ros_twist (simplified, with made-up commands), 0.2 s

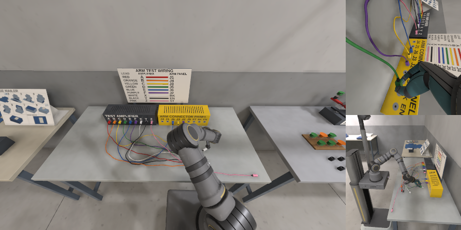R 570 -16 76, 61 -33 -72, 47 88 0, 3, tips 13 29 104, 13 50 105, 5 38 53. Base. Camera 22 161 761, 71 2 -70, 3 -100 0

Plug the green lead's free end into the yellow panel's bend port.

twist: {linear: {x: 0.044, y: 0.089, z: 0.009}, angular: {x: 0.02, y: 0.02, z: 0.69}}
gripper: {position: 0.000}
thumb: {thumb_x: 0.000, thumb_y: 0.000, thumb_z: 0.000}
index: {index_x: 0.000, index_y: 0.000, index_z: 0.000}
middle: {middle_x: 0.000, middle_y: 0.000, middle_z: 0.000}
cmd_vel: {linear: {x: 0.000, y: 0.000}, angular: {z: 0.00}}
